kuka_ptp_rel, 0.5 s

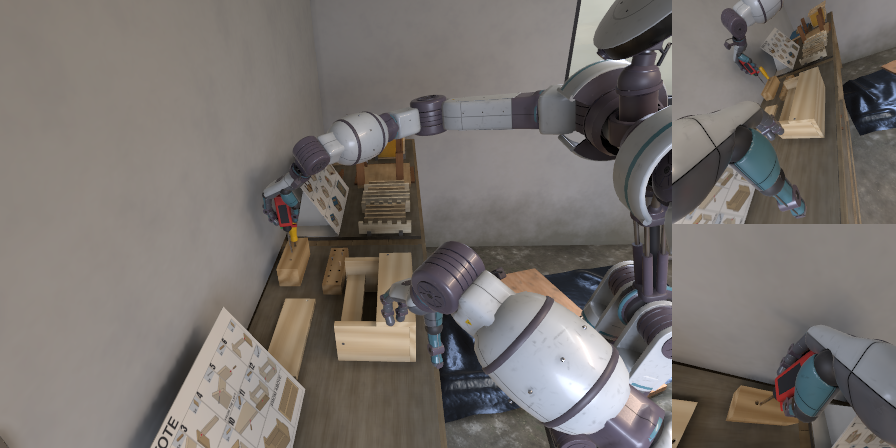R joints 93 35 -84 80 46 -74 66, 893 -205 1064, 2 -6 -100, 95 -30 4, 33, tips 2 29 150, 31 76 153, 8 88 156. L joints 26 59 -3 125 83 -82 -20, 510 307 1083, 0 0 -100, -53 85 1, 115, tips 21 10 153, 30 -125 155, 6 -126 155. Torso joints 544. Base. Camera 536 945 1704, 14 -86 -49, -99 -11 -9

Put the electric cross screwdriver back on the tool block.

R: PTP_REL {A1 -0.91, A2 -0.32, A3 -0.52, A4 -1.25, A5 -0.94, A6 1.02, A7 0.81}
R: GRIP(18.4)
R: SET_thumb({thumb_x 1.3, thumb_y 0.2, thumb_z 0.8})
L: PTP_REL {A1 0.08, A2 -0.02, A3 -0.06, A4 -0.03, A5 -0.01, A6 -0.02, A7 0.01}
L: GRIP(114.8)
